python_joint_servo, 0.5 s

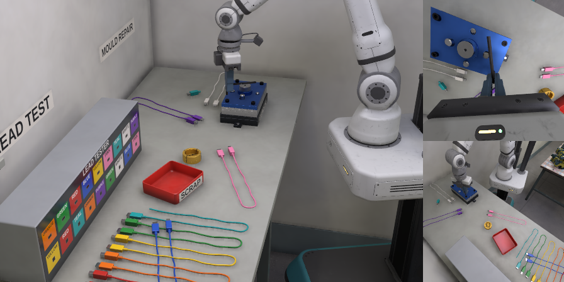R joints 23 14 116 0 49 152, 463 -174 118, 0 1 -100, -8 100 1, 5. Torso joints 427. Camera 700 1520 881, -9 -87 -49, -99 11 -1
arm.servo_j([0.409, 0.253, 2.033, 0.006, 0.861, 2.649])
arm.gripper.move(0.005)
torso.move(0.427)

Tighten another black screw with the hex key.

arm.servo_j([0.408, 0.268, 2.017, 0.006, 0.856, 1.625])
arm.gripper.move(0.000)
